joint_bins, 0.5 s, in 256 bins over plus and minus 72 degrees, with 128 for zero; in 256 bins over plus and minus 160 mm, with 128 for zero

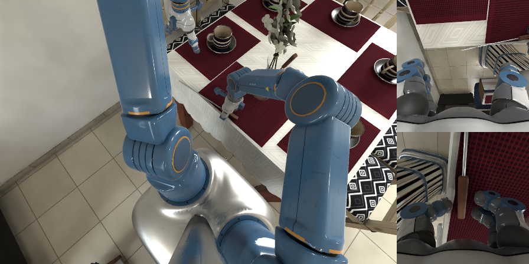R joints -34 83 14 76 135 -44 -113, 385 225 32, 0 0 -100, 99 16 0, 31, tips 0 -27 108, 15 26 110, -15 26 110. L joints 28 23 -15 94 -12 51 55, 380 510 241, 0 0 -100, 0 -100 0, 115, tips 0 72 116, 15 -71 117, -15 -71 117. Torso joints 276. Camera 19 41 754, 25 26 -93, 73 -68 0

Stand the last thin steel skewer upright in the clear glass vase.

130 133 129 121 127 126 122 42 128 131 125 128 125 126 128 125 126 128 128 128 128 128 128 128 255 128 128 128 128 128 128 128 128 128 128
